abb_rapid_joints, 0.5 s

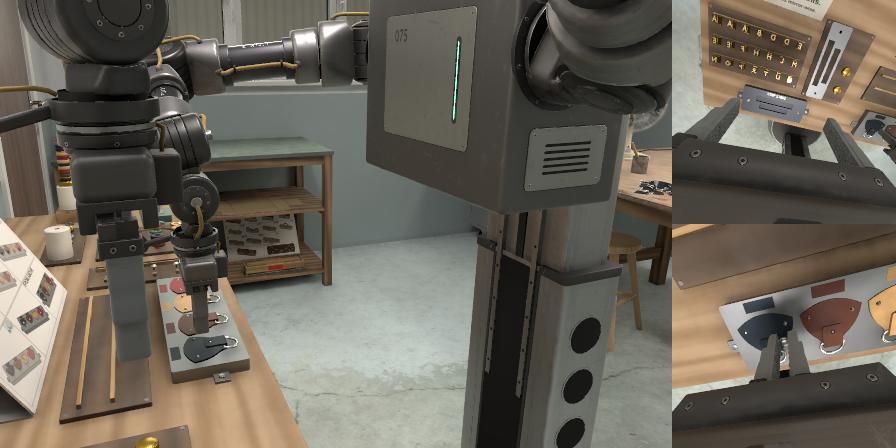R joints 86 20 -114 112 -68 -13 2, 428 -151 46, 0 0 -100, -4 -100 0, 12. L joints 117 30 -115 101 -75 20 158, 535 249 272, 0 0 -100, 0 -100 0, 110. Torso joints 733. Base. Camera 539 655 450, -38 -88 -29, -92 39 1
T_ROB_R: MoveAbsJ [86.2,20.4,-114.0,112.0,-67.6,-12.6,2.0], vmax, fine, tool0;
T_ROB_R: g_MoveTo 11.8;
T_ROB_L: MoveAbsJ [116.5,30.5,-115.4,101.0,-74.7,20.1,158.1], vmax, fine, tool0;
T_ROB_L: g_MoveTo 110.0;
Set_torso [733.3];
Set_base [0.0,0.0,0.0];

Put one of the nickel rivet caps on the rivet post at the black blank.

T_ROB_R: MoveAbsJ [85.4,17.0,-113.3,111.2,-68.3,-12.8,4.8], vmax, fine, tool0;
T_ROB_R: g_MoveTo 0.0;
T_ROB_L: MoveAbsJ [116.5,30.5,-115.4,101.0,-74.7,20.2,158.1], vmax, fine, tool0;
